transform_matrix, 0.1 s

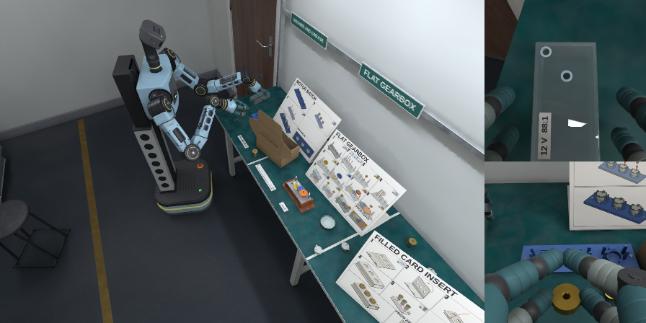R 508 -68 154, 81 26 -53, 31 -95 0, 0, tips 18 -8 130, 19 5 130, -19 18 131, -19 -17 131. L 640 204 45, 42 27 -87, 53 -85 0, 78, tips 19 47 131, 19 -47 131, -19 -47 131, -19 47 131. Base. Camera 412 -1409 1259, 3 64 -76, 99 -10 -4
right matrix: 0.504 0.311 0.806 0.508 0.169 -0.950 0.262 -0.068 0.847 0.004 -0.531 0.154; gripper: 0.000; thumb: 0.018 -0.008 0.130; index: 0.019 0.005 0.130; middle: -0.019 0.018 0.131; ring: -0.019 -0.017 0.131
left matrix: 0.733 0.533 0.424 0.640 0.461 -0.846 0.267 0.204 0.501 0.000 -0.866 0.045; gripper: 0.078; thumb: 0.019 0.047 0.131; index: 0.019 -0.047 0.131; middle: -0.019 -0.047 0.131; ring: -0.019 0.047 0.131
base: 0.000 0.000 0.000

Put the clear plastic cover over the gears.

right matrix: 0.504 0.311 0.806 0.508 0.168 -0.950 0.262 -0.068 0.847 0.004 -0.531 0.154; thumb: 0.018 -0.007 0.130; index: 0.019 0.002 0.129; middle: -0.019 0.013 0.130; ring: -0.019 -0.011 0.129
left matrix: 0.732 0.532 0.426 0.640 0.461 -0.847 0.266 0.204 0.502 0.002 -0.865 0.028; index: 0.019 -0.047 0.132
